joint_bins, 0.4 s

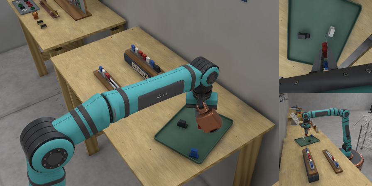R joints 16 9 87 0 84 133, 728 -195 980, 0 -1 -100, 51 -86 0, 11. Base. Camera -2 -618 1827, 54 54 -64, 66 -75 -8

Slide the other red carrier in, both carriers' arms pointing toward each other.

102 121 135 128 129 124 0 128 128 128
